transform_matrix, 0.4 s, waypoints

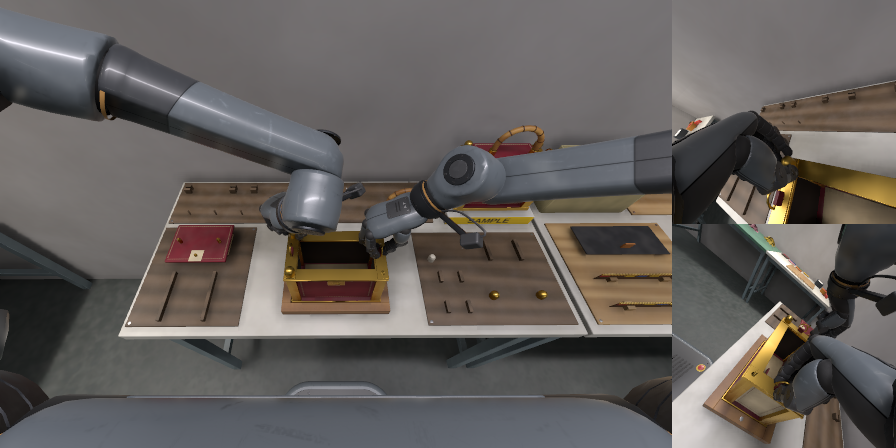R 393 -88 926, 1 1 -100, 0 100 1, 0, tips 16 37 123, 24 55 125, 6 52 124, -14 42 57. L 437 89 929, 0 0 -100, -73 -68 0, 12, tips 20 -33 123, 25 -63 125, 6 -59 124, -13 -40 58. Base. Head 0 55. Camera 121 1 1404, 57 0 -82, 0 -100 0
right matrix: -1.000 0.004 0.006 0.393 0.004 1.000 0.006 -0.088 -0.006 0.006 -1.000 0.926; gripper: 0.000; thumb: 0.016 0.037 0.123; index: 0.024 0.055 0.125; middle: 0.006 0.052 0.124; ring: -0.014 0.042 0.057
left matrix: 0.679 -0.734 0.001 0.437 -0.734 -0.679 0.000 0.089 0.001 0.000 -1.000 0.929; gripper: 0.012; thumb: 0.020 -0.033 0.123; index: 0.025 -0.063 0.125; middle: 0.006 -0.059 0.124; ring: -0.013 -0.040 0.058
base: 0.000 0.000 0.000
head: -0.001 0.960

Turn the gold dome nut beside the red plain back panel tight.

right matrix: -1.000 0.000 0.004 0.393 0.000 1.000 0.002 -0.089 -0.004 0.002 -1.000 0.922; thumb: 0.024 0.075 0.102; index: 0.022 0.028 0.110; middle: 0.006 0.036 0.113; ring: -0.013 0.042 0.057
left matrix: 0.812 -0.583 0.004 0.439 -0.583 -0.812 0.002 0.088 0.002 -0.004 -1.000 0.935; gripper: 0.021; thumb: 0.019 -0.028 0.123; index: 0.025 -0.069 0.125; middle: 0.006 -0.065 0.124; ring: -0.013 -0.040 0.061
head: 0.001 0.960
